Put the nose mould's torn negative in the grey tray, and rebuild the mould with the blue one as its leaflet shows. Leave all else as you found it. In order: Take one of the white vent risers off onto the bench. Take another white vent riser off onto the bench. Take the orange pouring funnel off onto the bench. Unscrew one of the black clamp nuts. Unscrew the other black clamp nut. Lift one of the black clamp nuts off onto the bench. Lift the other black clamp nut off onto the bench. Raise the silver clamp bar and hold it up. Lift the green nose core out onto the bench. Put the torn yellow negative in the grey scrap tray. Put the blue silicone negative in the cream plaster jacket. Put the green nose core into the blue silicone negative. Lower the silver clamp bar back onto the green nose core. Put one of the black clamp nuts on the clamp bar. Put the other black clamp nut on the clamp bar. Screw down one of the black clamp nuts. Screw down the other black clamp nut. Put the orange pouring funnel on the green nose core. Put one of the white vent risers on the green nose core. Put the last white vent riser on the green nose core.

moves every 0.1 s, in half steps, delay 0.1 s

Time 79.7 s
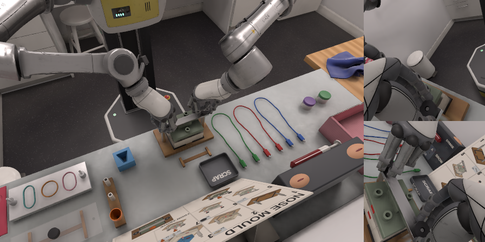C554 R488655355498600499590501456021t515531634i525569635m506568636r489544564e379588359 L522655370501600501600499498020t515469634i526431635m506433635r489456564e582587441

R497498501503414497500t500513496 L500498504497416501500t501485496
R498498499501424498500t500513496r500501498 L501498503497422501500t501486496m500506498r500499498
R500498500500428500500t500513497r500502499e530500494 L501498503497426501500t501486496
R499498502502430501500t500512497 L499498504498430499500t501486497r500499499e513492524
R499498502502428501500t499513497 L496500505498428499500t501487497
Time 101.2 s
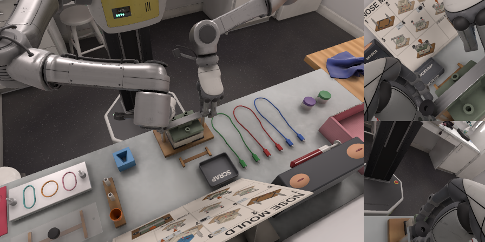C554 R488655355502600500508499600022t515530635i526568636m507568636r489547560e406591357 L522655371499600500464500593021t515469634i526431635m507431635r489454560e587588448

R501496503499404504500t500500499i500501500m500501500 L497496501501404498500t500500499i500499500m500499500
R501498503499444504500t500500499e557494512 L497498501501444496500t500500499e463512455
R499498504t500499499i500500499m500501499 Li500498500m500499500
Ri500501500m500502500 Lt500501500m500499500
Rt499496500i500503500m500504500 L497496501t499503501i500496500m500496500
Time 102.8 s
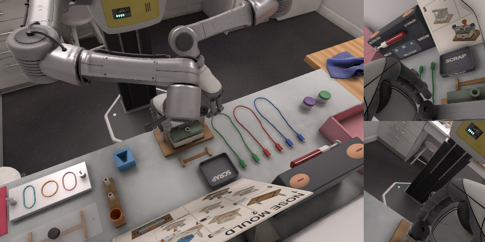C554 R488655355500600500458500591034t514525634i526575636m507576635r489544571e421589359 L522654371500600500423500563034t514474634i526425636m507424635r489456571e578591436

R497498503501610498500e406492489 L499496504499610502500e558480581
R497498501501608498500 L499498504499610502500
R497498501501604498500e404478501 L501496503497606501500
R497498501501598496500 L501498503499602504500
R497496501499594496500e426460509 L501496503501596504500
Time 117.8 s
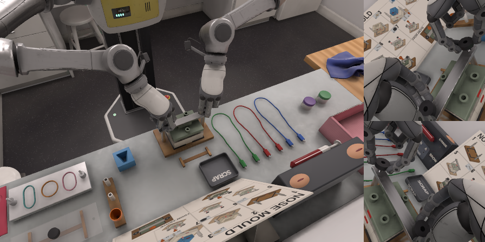C554 R488653355500600500581500442021t515531634i525569636m506567635r489546560e380585359 L522653371500600500510500599021t515469634i526432635m507430636r489453560e591586455

Rt500513497 Lt499488496
Rt500513497 Lt499487496
Rt500514496 Lt499487496
R500496504t500514496 Lt499488497
Rt500514496 Lt499488497
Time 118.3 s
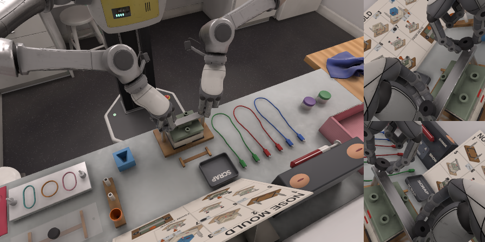C554 R488653355500600500581500442021t515531634i525569636m506567635r489546560e380585359 L522653371500600500510500599021t515469634i526432635m507430636r489453560e591586455

Rt500513497 Lt499488497
Rt500513497 Lt499487497
Rt500513497 Lt499487497
R501494503t500514496 L501494504t499487496
R501486503t500514496 L501484504t499487496
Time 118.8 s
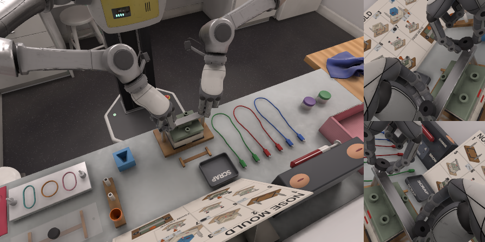C554 R488653355500600500581500442021t515531634i525569636m506567635r489546560e380585359 L522653371500600500510500599021t515469634i526433635m507431636r489453560e591586455

R495478502t500514496m500495498 L507476505500498500500t499487496
R479476499500502500500t500513496 L521476508500492500500t499487496
R460484494500506500500t500513496 L543484511500484500500t499486496i499506498
R434498489500510500500t500513496e443490517 L568496517500474500500t499486496e518492539
R424522487500510500500t500513497 L579518518500470500500t499486497m499508497e519506541
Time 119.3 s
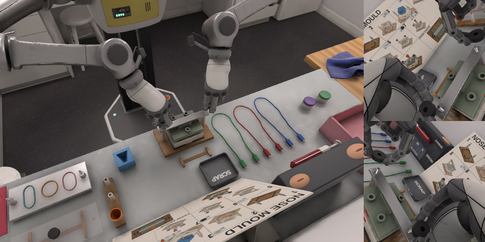C554 R484649355500600500580500440021t515531634i525569636m506567635r489546560e375582361 L527649372500600500504500600021t515470634i526434635m507431636r489453560e593583459

R436554489500510500500t500513497 L568550517501472498500t499486497i499505499e515532529
R456584492t500513497 L549580512501480498500t499486497e510556514
R477596494t500514496 L528596506t499486496e504564501
R490590498t500514496 L514592503498498499500t499486496e499562497
R495576502t499513496 L505580504t499486496
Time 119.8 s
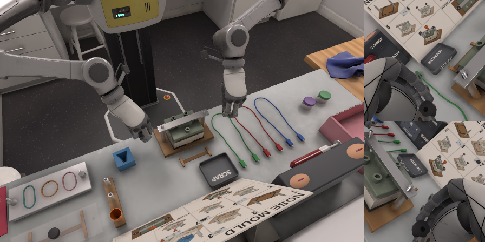C554 R470664352500600500576500435021t515531634i525569636m506567635r489546560e364591364 L542663375500600501484499599021t515470634i526433635m507431636r489453560e596591466

R497556503500502500500t499513496 L500560504t499486496
R497538503t499513496 L499542504t499486496
R499524502t500508498i500495499m500497499 L499526504t499492498i499504499m500505498
R499510502500498500500t500501500i500499500m500499500 L497510501500498500500t500499500i500501500m500501500
R499500502t500499500i500501500m500501500 Lt500501500i500499500m500499500
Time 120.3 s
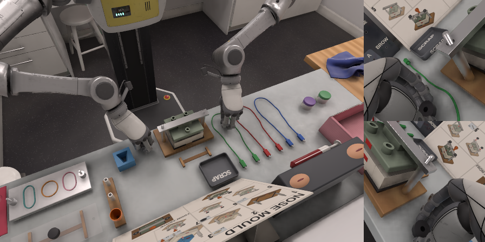C554 R469679352500600500576500435021t515531634i525569636m506567635r489546560e365602364 L543679376500600500484500599021t515470634i526433636m507431636r489453560e596602466

hold
Rt500499500i500501500m500501500 Li500499500m500499500
Ri500501500m500501500 Lt500501500i500498500m500499500
Rt499496500i500504500m500505500 Lt499504500i500495500m500496500
Rt499494500i500507500m500508500r500498505 Lt499508499i500490499m500492499r500502504
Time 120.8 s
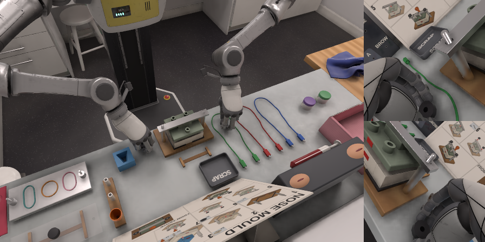C554 R469679352500600500576500435025t515528634i526570636m507569635r489546560e365602364 L543679375500600500483500599025t515472634i526431636m507429636r489453560e595603465

Rt499495500 Lt499505500i500492500r500503507
Rt500498500m500505500r500500507 Lt500502500m500496500r500503507
Rm500502500r500499506 Lt500499500r500501506
R499490502r500499506 L499488502r500500504
R499476502 L499468502t500499500r500500503
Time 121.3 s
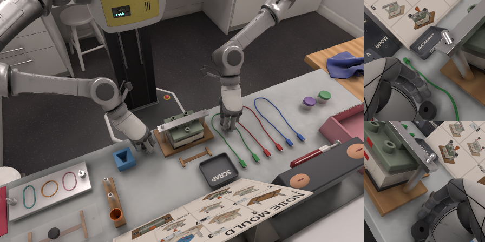C554 R469679352500600500576500435038t514523634i526577636m507578635r489545567e365602364 L543679375500600500483500599039t514477634i526422636m507422636r489457568e595603465

R499454502 L499442502t500497500i499502500m500502499
R499432502 L497414501t501492499i499505499m500504498r500500499e504440500
R498418499500498500500t500497500i500503500m500503500e496436500 L496398500t500499500i500501500m500501500r500500501e502428501
R494412493t499494500i500507500m500507500e492428505 L487392500e498426495
R488416485500492500500t499491500i500510500m500510500e483428511 L469404493500496500500r500500501e487440476
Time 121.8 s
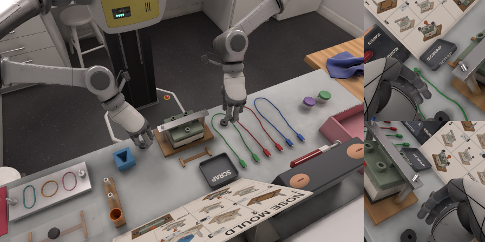C554 R469666352500600500577500436039t514523634i526578636m507578635r489543571e363592364 L543662375500600500483500599030t515472633i525425635m507424634r489457570e596591466

R485426477500480500500t498489500i500511500m500511500 L440430482500488500500
R482442474500476500500t498489500i500511500m500511500 L416462473502482501500
R485458477500482500500t498489500i500511500m500511500 L401486468503480499500
R490476486500490500500t498489500i500511500m500511500 L395502468501480498500e434508390
R495488496t498489500i500511500m500511500 L395508468498480499500
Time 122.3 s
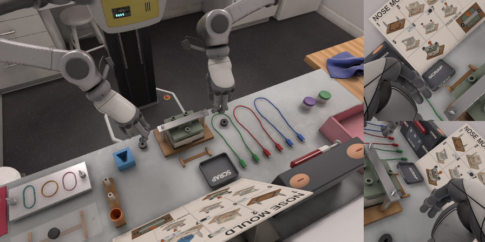C554 R466649346500600500585500447070t512508634i526594636m507595635r489543571e358577368 L526647370500600500472499596035t514475634i526424636m507423636r489457571e589583451

Rt498489499i500511499m500511500 L407518474498482499500
Rt498489499i500510499m500511500 L432536482500488500500
Ri500507499 L461544490500494500500t500497500i500504500m500504500
R503498503 L485542499t501495500i500506500m500505500
L499530504i500506500m500506500e496520494
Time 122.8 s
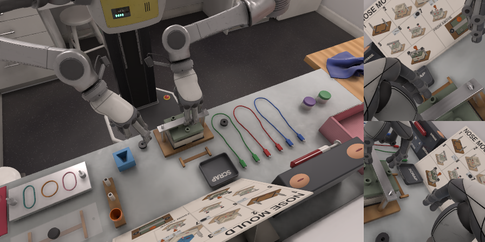C554 R465648345500600500586500449104t509491633i526612635m507611636r489543571e357575369 L505654363500600501459499591034t514475634i526424636m507424636r489457571e573590431

L501514503t501496500i500506500m500506500e499506497
Lt500497501i500506500m500506500
Lt500497501i500501500m500506500
Lt500500499i499502499m500501499
Lt501492497i499505498m500504498r500500499
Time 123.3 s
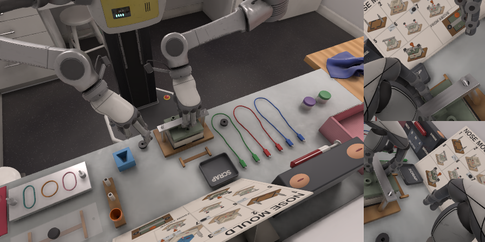C554 R465647345500600500586500449104t509490633i526612635m507612635r489543571e357575369 L505659363500600500459500591022t515470635i526432636m507432636r489457571e572592430

Lt501484495i498510497m500508496r500500497
Lt502479494i498512497m499511496
Lt502480494r500500497
Lt502480494m499510496r500500497
Lt501480493r500500497
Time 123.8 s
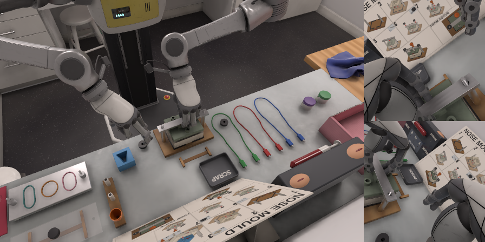C554 R465647345500600500586500449104t509490633i526612635m507612635r489543571e357575369 L505659363500600500459500591019t516468634i525433636m506433635r489457568e572592430

L501490504t501482495m500509496r500500497
L501480504t501484495i499510497r500499497
L499470504t500485496i499510497m500508497r500499497
L499464504t500486496i499509497r500499497
L500462504t500486496
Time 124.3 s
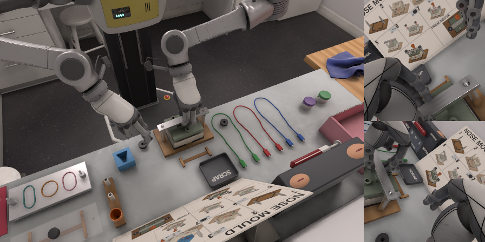C554 R465648345500600500586500449104t509490633i526612635m507612635r489543571e357575369 L505657363500600500459500591019t516468634i525432636m507432635r489456564e572590430

L502460505t500487496r500499498
L519458511t500486496m500507497
L547454522t500486496i499507498r500498499
R512498507500502500500 L575464534t500486496e554470562
R529498515500510500500 L592480545t500486496e561482578
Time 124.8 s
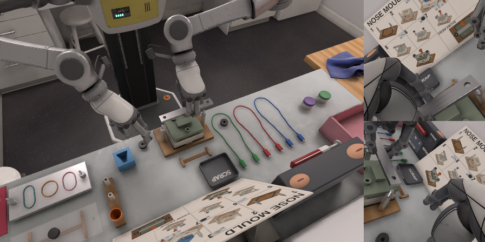C554 R465648345500600500586500449104t509490633i526612635m507612635r489543571e357575369 L509646365500600500459500591019t515468634i526433636m507433635r489454561e576584435

R548500526500520500500 L602494548t500486496e565492590
R570502536500530500500 L604498549t500486496e560492597
R584502539499536502500 L604498549t500486496e555494601
R591500542497538501500 L603498551t500486496e546494602
R592500545498538499500 L600496547t500486496e536490599
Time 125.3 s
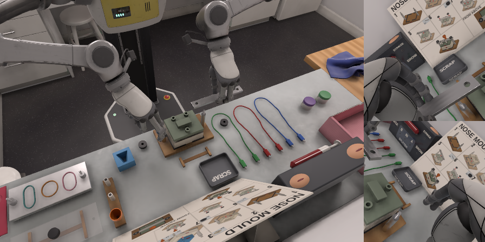C554 R479648351500600501573501432104t509490633i526612635m507612635r489543571e372580362 L536644377500600500459500591019t515468634i526433636m507433635r489453560e593581459

R590502546500538500500 L592496544t500486496e528488593
R583506541498536499500 L574496536t500486496e519490575
R574520536497534501500 L551498525t500486496e510492548
R554540526497526501500 L527496514t500486496
R531560515500512500500 Lt500486496
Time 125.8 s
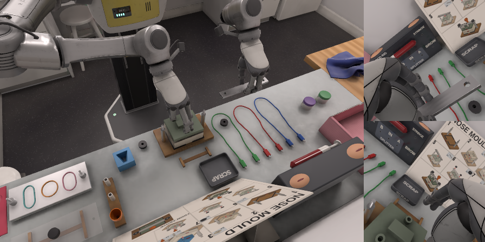C554 R502650362500600500546500411104t509490633i526612635m507612635r489543571e405584357 L557644387500600500459500591019t515468634i526433636m507433635r489453560e600578482

R508562507t501506501i500497501m500497500 Lt500486496
R499554504t501507501i500495501m500495500e510534502 L494496500t500486496
R497534503 Lt500486496
R497514501t501504500i500497500m500495500 Lt500486496
Rt501503500i500497500m500495500 Lt500486496
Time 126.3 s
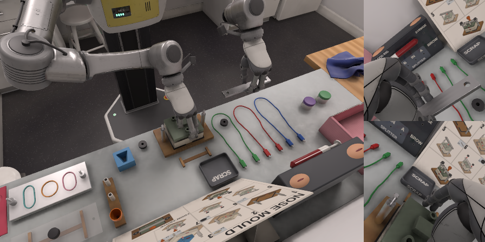C554 R507664364500600500542501409095t510497634i526607636m507608635r489543571e413594358 L559644388500600500459500591019t515468634i526433636m507433635r489453560e600577484

Rt501503500m500495500 Lt500486496
Rt501504500i500497500m500495500 Lt500486496
Rt500499500i500497499m501500500 Lt500486496
Lt500486496
Rt500504501i500501500m500498500 Lt500486496
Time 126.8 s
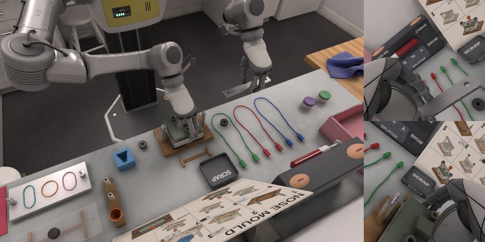C554 R507665364500600500542500409089t510499634i526603635m507604635r489543571e413594358 L559644388500600500459500591019t515468634i526433636m507433635r489453560e600577484

Rt500511501i500498501m499495500r500500498 Lt500486496
Rt501517501i499495502m499492500r500500497 Lt500486496
Rt500515500m500492500r500500497 Lt500486496
Rt500514500r500500497 Lt500486496
Rt500514501m500492500r500500497 Lt500486496
Rt500514501r500500497 Lt500486496
